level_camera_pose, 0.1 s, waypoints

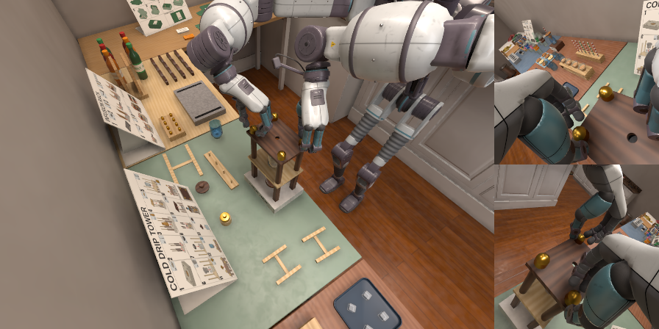R 0 529 522, -1 100 -1, 84 0 -55, 31, tips 21 32 153, 34 83 155, 9 84 155. L 150 531 460, -1 100 2, -12 -2 99, 32, tips 21 -32 153, 34 -85 154, 9 -84 154. Base. Camera 861, -3 82 58, 100 4 0
R500632380499600499584500445031t500500500i500500500m500500500 L538633365499600502488498599032t500500500i500500500m500500500 B500500500

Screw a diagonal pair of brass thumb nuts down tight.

R500633380500600500600500491017t500508500i500492500m500492500 L538633365500600500443500582016t500490500i500508500m500507500 B500500501
